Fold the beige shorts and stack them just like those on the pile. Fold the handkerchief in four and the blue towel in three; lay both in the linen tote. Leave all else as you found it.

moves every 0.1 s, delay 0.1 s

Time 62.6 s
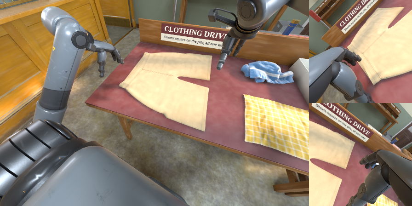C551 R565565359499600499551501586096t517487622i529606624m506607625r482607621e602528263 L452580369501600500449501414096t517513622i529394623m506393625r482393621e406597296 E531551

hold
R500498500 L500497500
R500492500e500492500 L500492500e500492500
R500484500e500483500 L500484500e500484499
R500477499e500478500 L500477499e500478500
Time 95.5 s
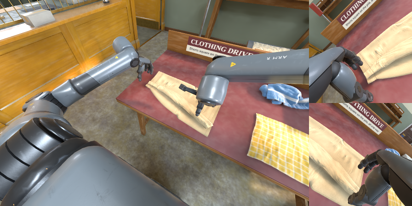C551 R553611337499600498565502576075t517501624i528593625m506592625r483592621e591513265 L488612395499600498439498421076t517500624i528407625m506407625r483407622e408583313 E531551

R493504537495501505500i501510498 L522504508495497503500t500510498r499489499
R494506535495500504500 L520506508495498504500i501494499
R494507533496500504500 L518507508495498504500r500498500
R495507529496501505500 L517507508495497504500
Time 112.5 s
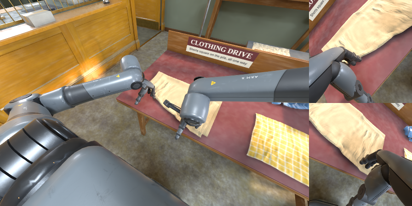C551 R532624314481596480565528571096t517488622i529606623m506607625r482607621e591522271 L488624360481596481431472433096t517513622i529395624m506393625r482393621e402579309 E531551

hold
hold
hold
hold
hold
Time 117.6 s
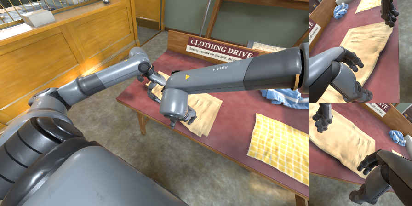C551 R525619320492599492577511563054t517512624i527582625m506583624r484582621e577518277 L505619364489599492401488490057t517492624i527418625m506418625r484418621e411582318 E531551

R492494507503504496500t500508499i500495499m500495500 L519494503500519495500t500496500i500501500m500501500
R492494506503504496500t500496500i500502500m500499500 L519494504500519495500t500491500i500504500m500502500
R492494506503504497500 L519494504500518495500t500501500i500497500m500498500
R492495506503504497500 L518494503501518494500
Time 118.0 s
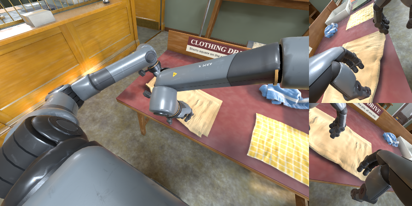C551 R522616323498600496581504558047t517516623i526579624m506580624r484581621e570518279 L513616365495600494402497518047t517484624i526422625m506421625r484419621e420583323 E531551

R492495506503504496500 L518495503501519494500
R492495505504504496500 L516495503500519495500
R492495505503504496500 L515495503500518495500
R493495505503504496500 L515496503500518495500
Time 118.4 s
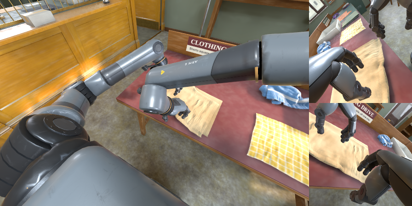C551 R519614326503600501585496553052t517513623i527581624m506581624r484581621e563518281 L521614367502600495411504545051t517487624i527419624m506419624r484419621e430584328 E531551

R495496504503503497500 L513496503500518495500
R497498502502502498500 L508497502500511497500
hold
hold
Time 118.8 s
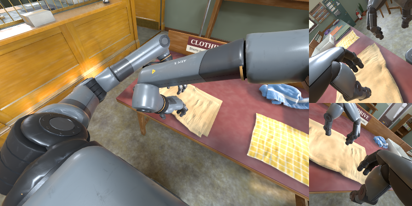C551 R517613328508600504587491549052t517513623i527581624m506581624r484581621e558518282 L526613368507600494422509562051t517487624i527419624m506419624r484419621e439583332 E531551

hold
hold
hold
B500500504
B501500511
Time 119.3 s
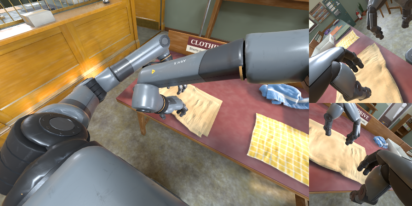C551 R517613328508600504587491549052t517513623i527581624m506581624r484581621e558518282 L526613368507600494422509562051t517487624i527419624m506419624r484419621e439583332 E531551

B502500520
R499500500 L498500500 B502500528
B502500535
B503500542
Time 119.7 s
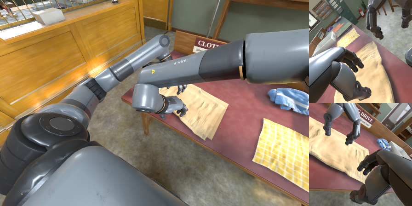C551 R517613328508600504587491549052t517513623i527581624m506581624r484581621e558518281 L525613368506600494422509562051t517487624i527419624m506419624r484419621e440583332 E531551

B504500548
R499500500 B504500554
B505500560
L499500500 B505500566
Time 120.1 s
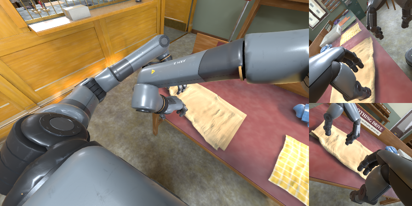C551 R517613328508600504587491549052t517513623i527581624m506581624r484581621e559518280 L525613368506600494422509562051t517487624i527419624m506419624r484419621e441583333 E531551

B505500571
B506500574
L499499499 B506500578
B506501581
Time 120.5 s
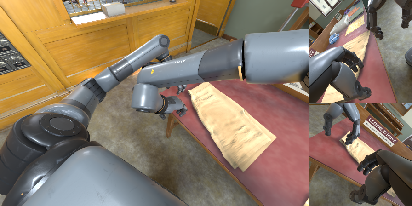C551 R517613328508600504587491549052t517513623i527581624m506581624r484581621e559518280 L525613368507600494422509562051t517487624i527419624m506419624r484419621e442583333 E531551

B506501583
B507501584
B507501584
L500500500 B507501584
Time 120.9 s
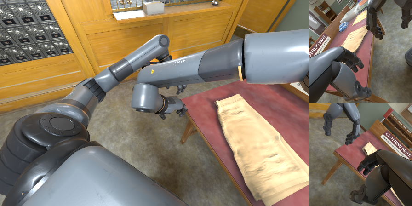C551 R517613328508600504587491549052t517513623i527581624m506581624r484581621e559518279 L525613368507600494422509562051t517487624i527419624m506419624r484419621e442583333 E531551

B506501583
B506501581
B506501578
B506501575
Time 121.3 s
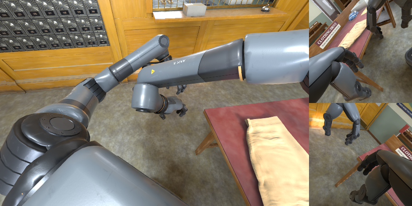C551 R517613328508600504587491549052t517513623i527581624m506581624r484581621e559518279 L525613368507600494422509562051t517487624i527419624m506419624r484419621e442583333 E531551

B505501571
B505501566
B505501561
L501499499 B504501556
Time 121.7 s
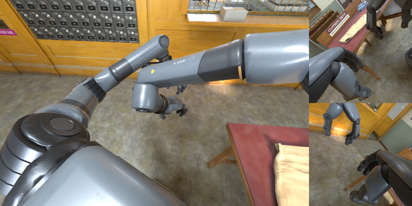C551 R517613328508600504587491549052t517513623i527581624m506581624r484581621e559518280 L525613368507600494422509562051t517487624i527419624m506419624r484419621e441583333 E531551

B503501549
B503501542
B503500535
L501500500 B502500529
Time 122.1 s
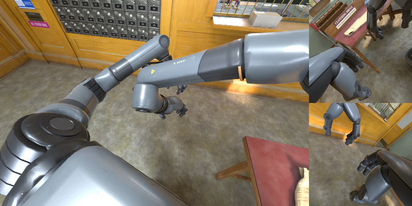C551 R517613328508600504587491549052t517513623i527581624m506581624r484581621e558518281 L525613368507600494422509562051t517487624i527419624m506419624r484419621e441583332 E531551

R501500500 B501500521
L501500499 B501500514
R502499499
L502500499 B505500501
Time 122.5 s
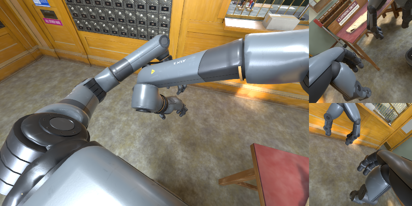C551 R517613328508600504587491549052t517513623i527581624m506581624r484581621e558518281 L525613368507600494422509562051t517487624i527419624m506419624r484419621e440583332 E531551

R501500500 B513500499
B524500499
B535500498
B544500497
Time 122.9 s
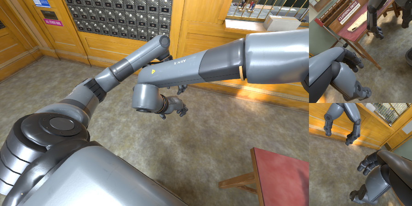C551 R517612328508600505587491549052t517513623i527581624m506581624r484581621e557518281 L526612368507600495422509562051t517487624i527419624m506419624r484419621e439583331 E531551

B551500497
B557500497
B562500498
L500500501 B565500499
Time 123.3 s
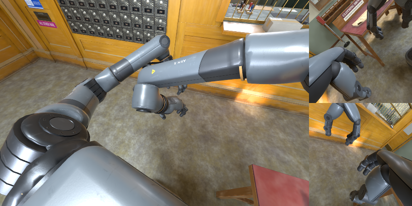C551 R517613328508600504587491549052t517513623i527581624m506581624r484581621e556518279 L526613368507600494422509562051t517487624i527419624m506419624r484419621e438583329 E531551

B566500499
B565500499
B562500499
B557500500
